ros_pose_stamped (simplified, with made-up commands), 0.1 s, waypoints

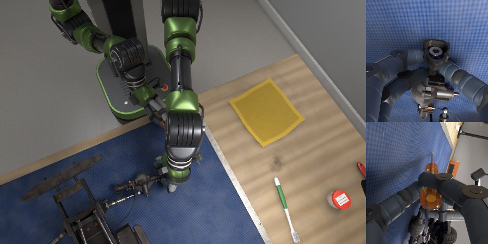R 614 -63 48, 90 25 -35, 25 35 90, 2, tips 0 -11 144, 12 0 144, -12 17 145. L 744 -136 28, -15 -28 -95, 98 -14 -12, 13, tips 0 22 144, 12 -10 145, -12 -5 146. Camera 847 -165 722, -30 21 -93, 44 90 6
right_pose: {position: {x: 0.6142, y: -0.0633, z: 0.0480}, orientation: {x: 0.404, y: 0.714, z: 0.403, w: 0.405}}
right_gripper: {position: 0.0020}
right_thumb: {thumb_x: 0.0000, thumb_y: -0.0108, thumb_z: 0.1439}
right_index: {index_x: 0.0115, index_y: -0.0004, index_z: 0.1438}
right_middle: {middle_x: -0.0115, middle_y: 0.0170, middle_z: 0.1448}
left_pose: {position: {x: 0.7442, y: -0.1365, z: 0.0278}, orientation: {x: 0.739, y: 0.653, z: -0.153, w: 0.056}}
left_gripper: {position: 0.0128}
left_thumb: {thumb_x: 0.0000, thumb_y: 0.0221, thumb_z: 0.1440}
left_index: {index_x: 0.0115, index_y: -0.0104, index_z: 0.1453}
left_middle: {middle_x: -0.0115, middle_y: -0.0051, middle_z: 0.1459}

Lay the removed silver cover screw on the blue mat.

right_pose: {position: {x: 0.6142, y: -0.0632, z: 0.0479}, orientation: {x: 0.405, y: 0.716, z: 0.402, w: 0.404}}
right_gripper: {position: 0.0000}
right_thumb: {thumb_x: 0.0000, thumb_y: 0.0077, thumb_z: 0.1346}
right_index: {index_x: 0.0115, index_y: 0.0043, index_z: 0.1455}
right_middle: {middle_x: -0.0115, middle_y: -0.0171, middle_z: 0.1256}
left_pose: {position: {x: 0.7440, y: -0.1367, z: 0.0273}, orientation: {x: 0.740, y: 0.653, z: -0.152, w: 0.057}}
left_gripper: {position: 0.0173}
left_thumb: {thumb_x: 0.0000, thumb_y: 0.0251, thumb_z: 0.1440}
left_index: {index_x: 0.0115, index_y: -0.0134, index_z: 0.1453}
left_middle: {middle_x: -0.0115, middle_y: -0.0082, middle_z: 0.1459}
